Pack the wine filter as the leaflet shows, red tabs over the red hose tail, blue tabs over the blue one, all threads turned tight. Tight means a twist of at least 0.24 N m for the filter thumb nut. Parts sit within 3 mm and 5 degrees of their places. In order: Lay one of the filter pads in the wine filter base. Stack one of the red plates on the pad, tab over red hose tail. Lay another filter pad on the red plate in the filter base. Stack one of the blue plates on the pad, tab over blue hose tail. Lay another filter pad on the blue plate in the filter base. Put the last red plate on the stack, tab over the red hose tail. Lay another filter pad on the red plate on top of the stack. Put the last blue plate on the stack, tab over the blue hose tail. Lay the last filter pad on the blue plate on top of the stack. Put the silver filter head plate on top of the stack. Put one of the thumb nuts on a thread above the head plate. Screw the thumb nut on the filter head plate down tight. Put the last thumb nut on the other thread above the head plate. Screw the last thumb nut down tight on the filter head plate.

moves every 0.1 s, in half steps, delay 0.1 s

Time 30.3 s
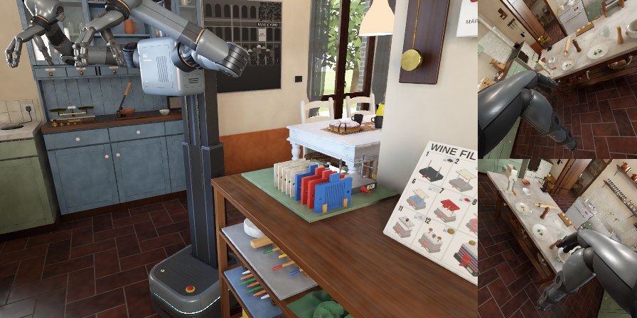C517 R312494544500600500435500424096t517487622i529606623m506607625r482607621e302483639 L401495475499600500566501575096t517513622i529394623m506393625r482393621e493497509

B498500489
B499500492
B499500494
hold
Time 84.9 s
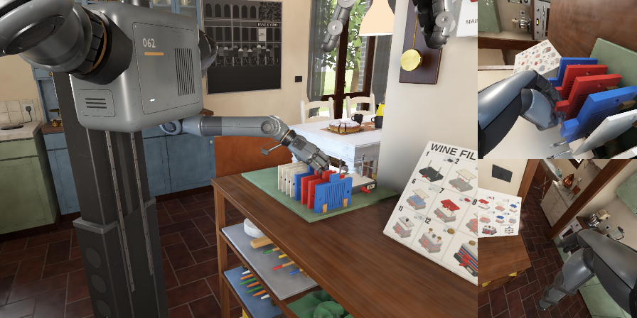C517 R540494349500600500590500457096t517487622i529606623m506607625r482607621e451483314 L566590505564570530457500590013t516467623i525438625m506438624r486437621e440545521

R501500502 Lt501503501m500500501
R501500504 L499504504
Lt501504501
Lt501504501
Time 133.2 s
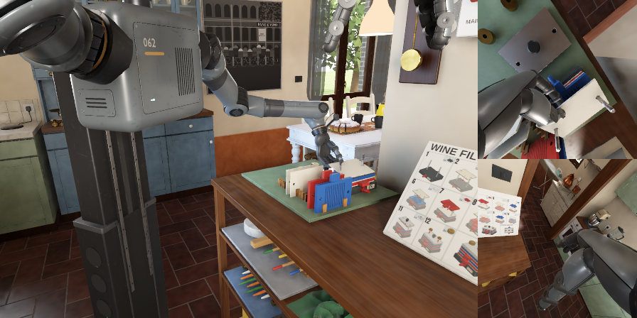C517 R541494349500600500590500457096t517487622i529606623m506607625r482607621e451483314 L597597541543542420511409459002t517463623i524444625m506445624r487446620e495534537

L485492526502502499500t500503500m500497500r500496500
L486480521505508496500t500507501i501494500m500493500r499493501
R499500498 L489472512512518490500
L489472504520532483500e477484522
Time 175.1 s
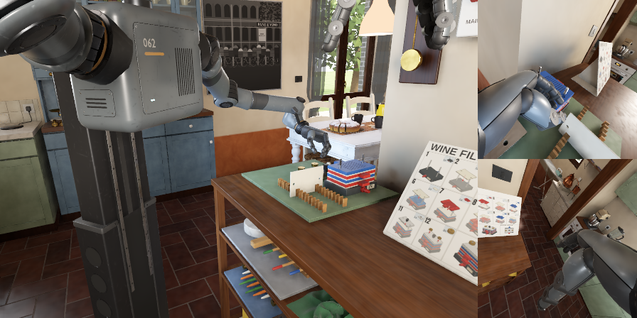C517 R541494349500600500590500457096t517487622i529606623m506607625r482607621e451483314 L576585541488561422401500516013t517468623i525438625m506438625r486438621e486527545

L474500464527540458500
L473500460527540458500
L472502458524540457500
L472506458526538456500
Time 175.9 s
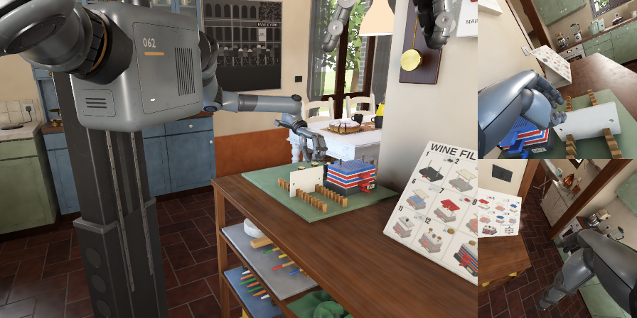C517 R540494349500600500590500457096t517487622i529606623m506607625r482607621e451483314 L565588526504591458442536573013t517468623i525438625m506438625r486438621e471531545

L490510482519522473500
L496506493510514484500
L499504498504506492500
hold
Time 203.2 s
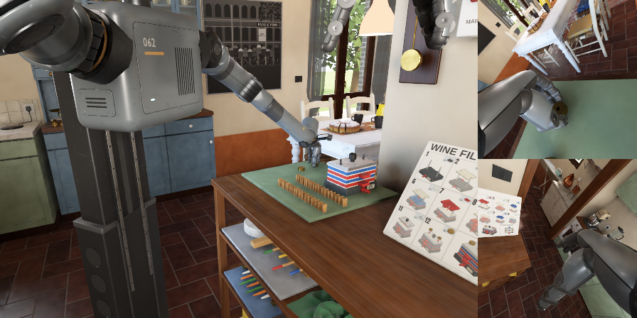C517 R540494349500600500590500457096t517487622i529606623m506607625r482607621e451483314 L587616595500600500461500408026t517475624i525432625m506432625r485429621e506521540

Lt500491498m500504499r501508500
Lt502477493i499511497m500508497r501508500
Lt503470490i499513496m500509497
Lt503472490i499514495
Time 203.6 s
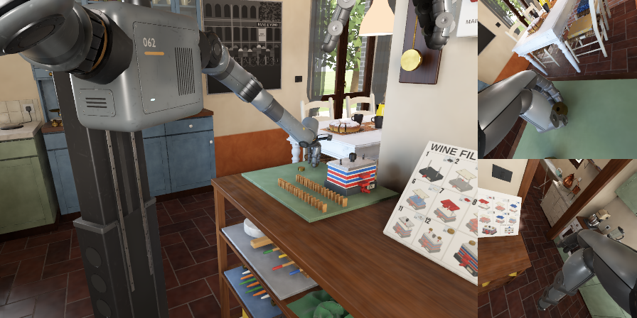C517 R540494349500600500590500457096t517487622i529606623m506607625r482607621e451483314 L587616595500600500461500408023t517474624i525434625m506433625r486437621e506521540

Lt503474491i499515495m500510496
Lm500511496
hold
hold
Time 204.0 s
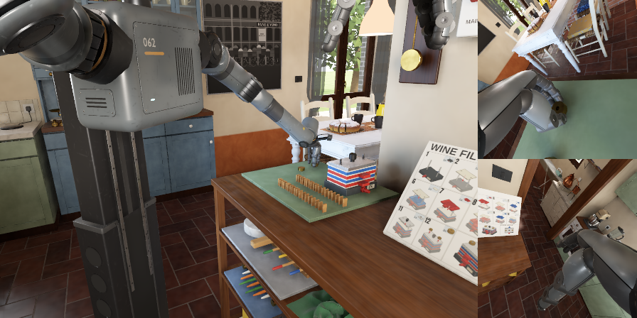C517 R540494349500600500590500457096t517487622i529606623m506607625r482607621e451483314 L587616595500600500461500408022t516472623i525434625m506433625r486440621e506521540

L500500500
hold
L500490500t504473491i499516495
L500474500t505472490m500512496
L505450488504500499500i499517494m500512495
L512428463508502498500
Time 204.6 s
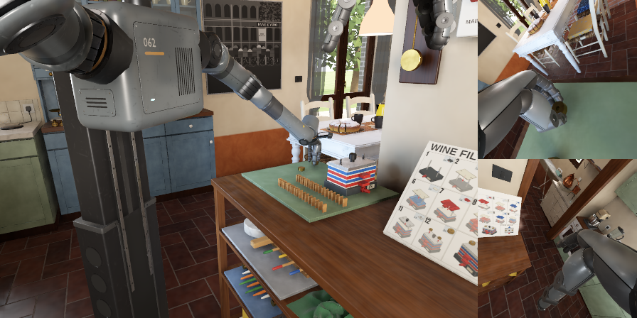C517 R541494349500600500590500457096t517487622i529606623m506607625r482607621e451483314 L588613595500600500461500408022t516472623i525434625m506433625r486440621e505519541

L524420434511504496500t505468488i498519494m500513495e489426533
L539430408511504496500t505465485i498521493m500514495e509444514
R501500497 L551442394510502497500
L559448392i498521492m500514494
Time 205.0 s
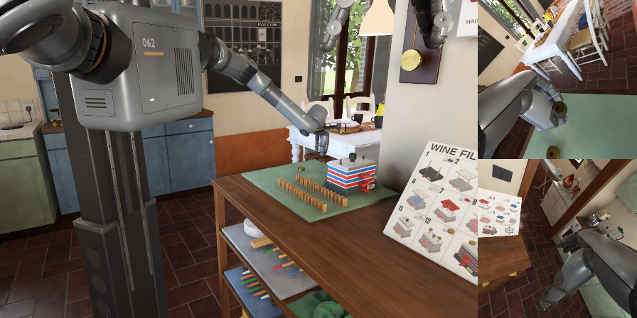C517 R540494349500600500590500457096t517487622i529606623m506607625r482607621e451483314 L594597580503600508459509409021t517471623i525434625m506433625r486440621e503506548

L561452393
L562454395496500501500
L564456396492500502500
L565456400489500504500
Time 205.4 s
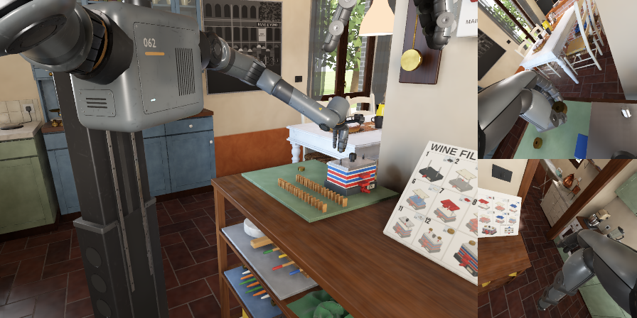C517 R541494349500600500590500457096t517487622i529606623m506607625r482607621e451483314 L607587556504600508459509409021t517471623i525434625m506433625r486440621e510506544

L559466413489500504500
L544482434490500503500
L528494462492500502500
L510498486
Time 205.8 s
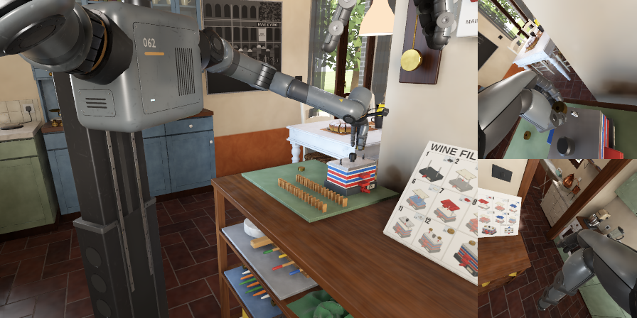C517 R541494349500600500590500457096t517487622i529606623m506607625r482607621e451483314 L618581539501600501459501409021t517471623i525434625m506433625r486440621e519511535

hold
hold
hold
hold
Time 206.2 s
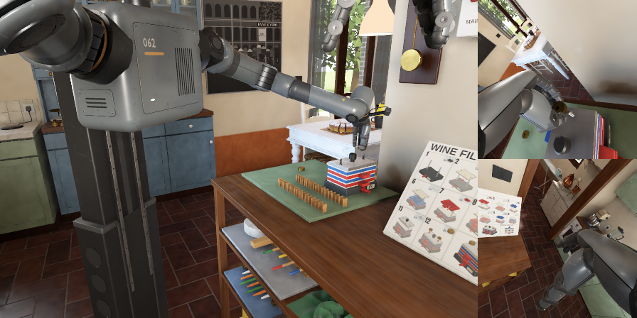C517 R540494349500600500590500457096t517487622i529606623m506607625r482607621e451483314 L619581538501600500459500409021t517471623i525434625m506433625r486440621e520512534

hold
L502502499
hold
hold
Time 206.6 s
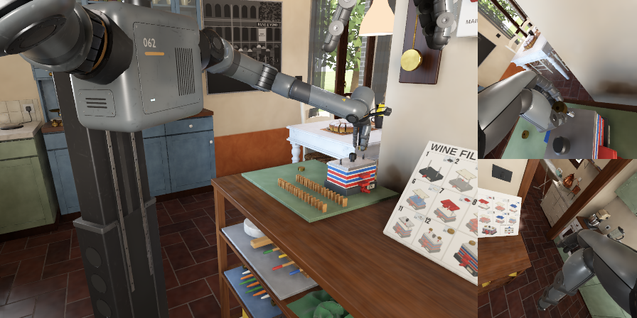C517 R541494349500600500590500457096t517487622i529606623m506607625r482607621e451483314 L619581538501600500459500409021t517471623i525434625m506433625r486440621e520512534

hold
hold
hold
L501500496502500499500
L502502493
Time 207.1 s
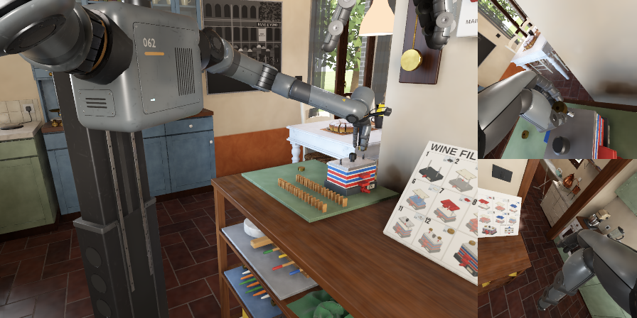C517 R540494349500600500590500457096t517487622i529606623m506607625r482607621e451483314 L619581538501600500459500409021t517471623i525434625m506433625r486440621e520512534

L503502491502500499500
L505502490502500499500e506498494
L504506492502500499500
L501508497
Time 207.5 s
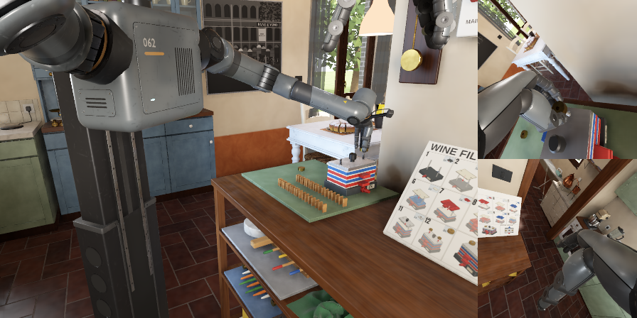C517 R540494349500600500590500457096t517487622i529606623m506607625r482607621e451483314 L620582536501600501459502409021t517471623i525434625m506433625r486440621e521513532

L499508498
L500510500
L498510501
L498510501
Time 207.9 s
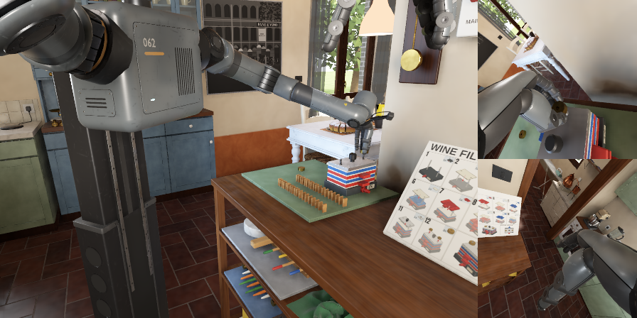C517 R540494349500600500590500457096t517487622i529606623m506607625r482607621e451483314 L620584536501600502459502409021t517471623i525434625m506433625r486440621e522514531

L500498500
hold
hold
hold
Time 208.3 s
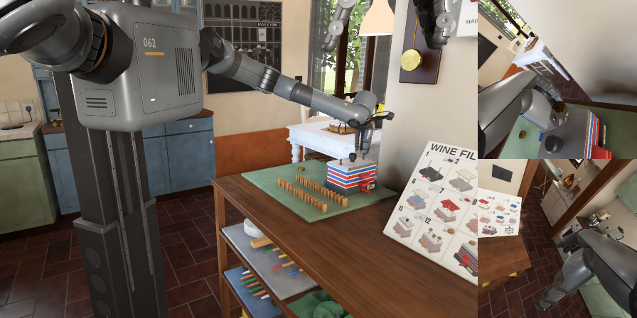C517 R541494349500600500590500457096t517487622i529606623m506607625r482607621e451483314 L620584536501600502459502409021t517471623i525434625m506433625r486440621e522514531

hold
L498500501
L499496503
L497490505
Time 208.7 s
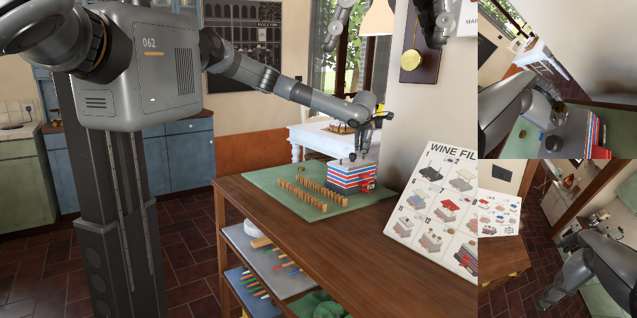C517 R540494349500600500590500457096t517487622i529606623m506607625r482607621e451483314 L620584536501600502459502409021t517471623i525434625m506433625r486440621e522514531

L494484508
L491486511
L492488509
hold
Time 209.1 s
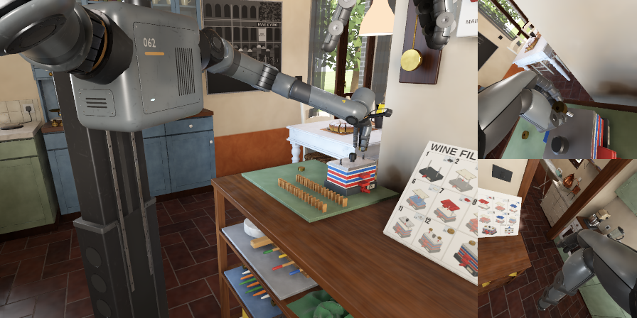C517 R540494349500600500590500457096t517487622i529606623m506607625r482607621e451483314 L619581538501600502459502409021t517471623i525434625m506433625r486440621e521512533

Lt506466486i498522492m500515494
L500500500
L500500500
L501500497
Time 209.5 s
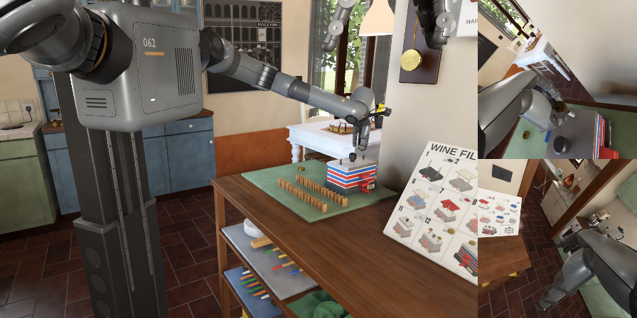C517 R541494349500600500590500457096t517487622i529606623m506607625r482607621e451483314 L619581538501600502459502409021t517471623i525434625m506433625r486440621e520512534

L503502495
L504504492
L503504491
L504504492
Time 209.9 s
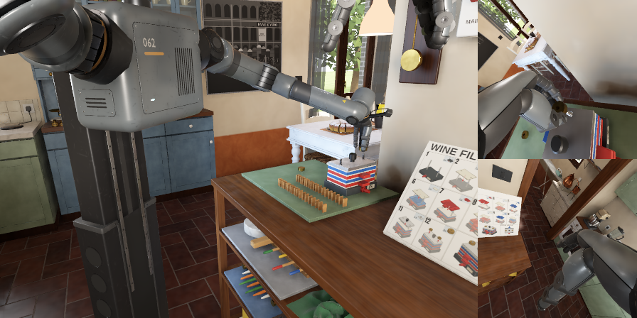C517 R540494349500600500590500457096t517487622i529606623m506607625r482607621e451483314 L619581537501600502459502409021t517471623i525434625m506433625r486440621e521512533

L503506495
L501508497
L499510498
L498510501
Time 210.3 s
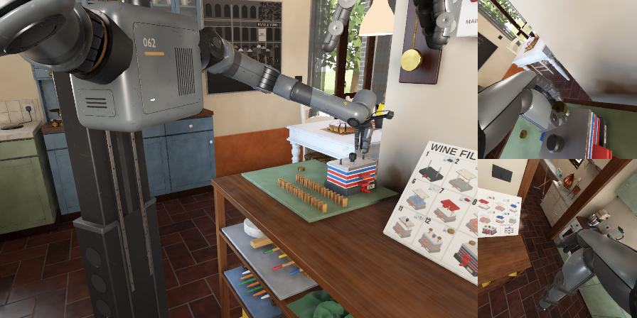C517 R540494349500600500590500457096t517487622i529606623m506607625r482607621e451483314 L620583536501600502459502409021t517471623i525434625m506433625r486440621e522513532

L498510501
L498512501
L500500500
hold
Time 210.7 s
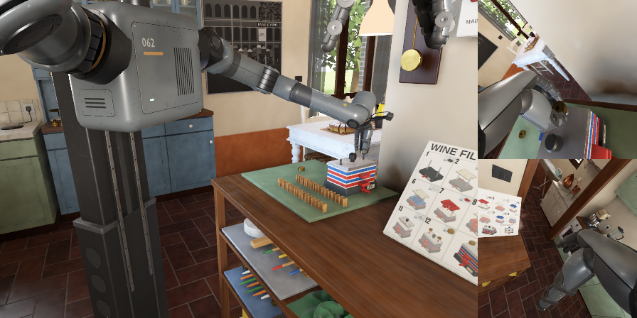C517 R540494349500600500590500457096t517487622i529606623m506607625r482607621e451483314 L620584536502600502459503409021t517471623i525434625m506433625r486440621e522514531

hold
hold
hold
hold
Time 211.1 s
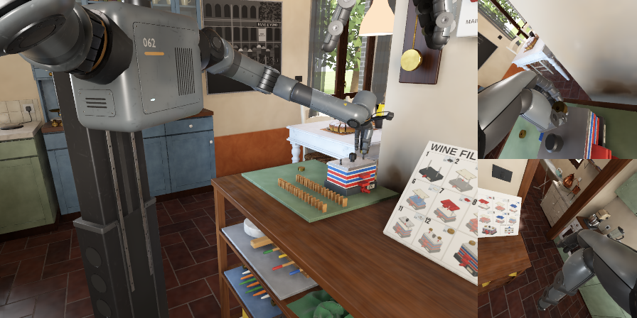C517 R540494349500600500590500457096t517487622i529606623m506607625r482607621e451483314 L620584536501600502459502409021t517471623i525434625m506433625r486440621e522514532

L499492504
L496486508
L495484510
L493488511
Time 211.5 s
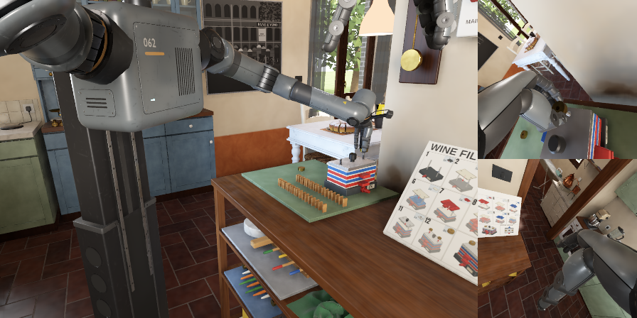C517 R541494349500600500590500457096t517487622i529606623m506607625r482607621e451483314 L619582537501600502459502409021t517471623i525434625m506433625r486440621e521513532

L494492508
hold
hold
hold
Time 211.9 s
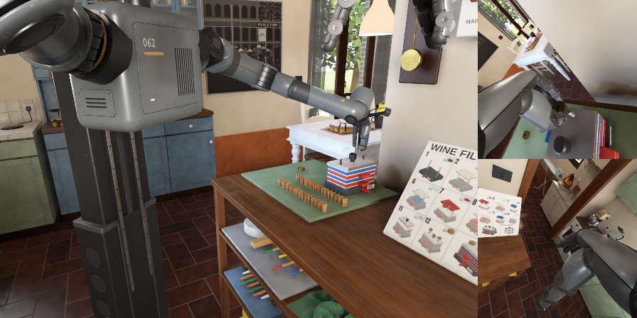C517 R540494349500600500590500457096t517487622i529606623m506607625r482607621e451483314 L619581538501600502459502409021t517471623i525434625m506433625r486440621e520512534

L501500497
L503502495
L504504492
L505504490502500499500
